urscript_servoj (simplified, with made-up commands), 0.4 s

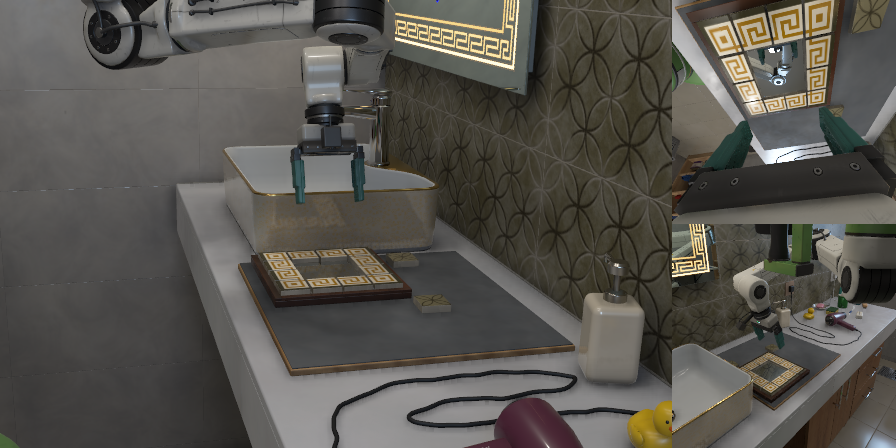R joints 38 100 -108 123 -96 89 -12, 656 34 969, 3 -33 -94, 99 10 0, 94. Torso joints 448. Base. Camera 422 -1474 1349, 16 95 -27, 99 -15 3
servoj([0.6668, 1.7424, -1.8849, 2.1481, -1.6678, 1.5497, -0.2018])
rq_move(0)
set_torso([0.448])
set_base([0.000, 0.000, 0.0000])

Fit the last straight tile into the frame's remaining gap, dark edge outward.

halt
